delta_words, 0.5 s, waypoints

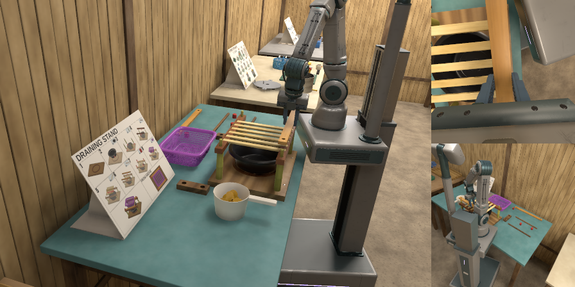R 314 531 1337, 6 98 17, 95 0 -31, 29. Base. Camera 771, 2 43 90, 100 -4 0

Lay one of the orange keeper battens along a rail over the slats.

R left 2 down 28 near 1 ccw 1 close 29 B500500500
